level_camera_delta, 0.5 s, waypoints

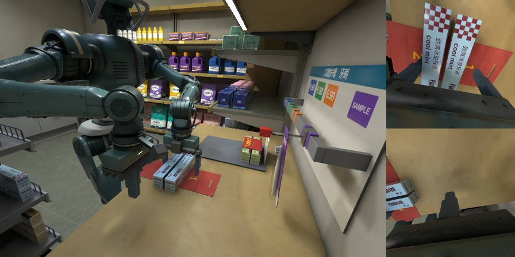R -126 283 330, 0 100 1, -34 1 -94, 0. L -30 339 521, 0 100 0, 94 0 -34, 108. Base. Camera 372, 1 34 94, 100 -4 0

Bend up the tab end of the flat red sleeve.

R500500500500500500503 L489464504500510500460 B500500500
